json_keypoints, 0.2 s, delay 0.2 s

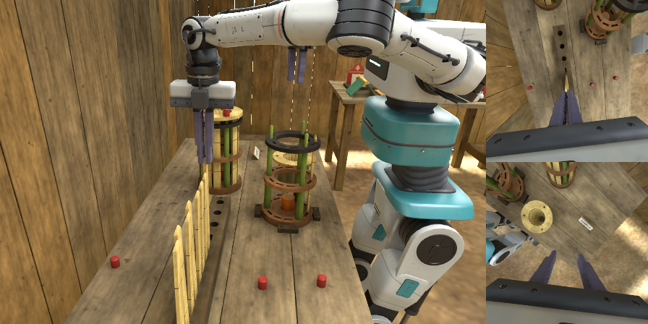R 321 -429 349, 0 0 -100, 51 -86 0, 54. L 554 256 299, 0 0 -100, -100 0 0, 5. Base. Camera 419 957 608, 7 -91 -41, -100 -8 2
{"right": {"points": [321.0, -428.9, 468.7, 302.4, -397.8, 348.5, 340.0, -460.9, 348.8]}, "left": {"points": [554.1, 256.8, 418.8, 541.7, 256.5, 298.8, 566.7, 256.4, 298.8]}, "base": [0.0, 0.0, 0.000]}

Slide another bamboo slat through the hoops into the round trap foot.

{"right": {"points": [320.8, -429.0, 468.5, 302.2, -397.9, 348.3, 339.8, -461.0, 348.6]}, "left": {"points": [539.7, 236.8, 505.3, 530.1, 235.3, 385.3, 550.0, 237.2, 385.4]}, "base": [0.1, 0.0, 0.000]}
